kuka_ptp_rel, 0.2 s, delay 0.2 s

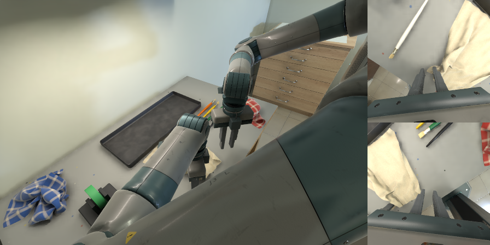R joints 61 3 -94 115 -119 97 156, 357 93 850, 0 0 -100, -71 -71 0, 26. L joints 53 58 -89 132 55 -81 -59, 382 276 806, 0 1 -100, 71 -70 -1, 27. Torso joints 775. Base. Camera 194 531 1378, 48 -56 -67, -79 -61 -5

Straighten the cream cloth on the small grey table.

L: PTP_REL {A1 -0.03, A2 -0.09, A3 0.00, A4 -0.10, A5 -0.02, A6 0.00, A7 0.00}
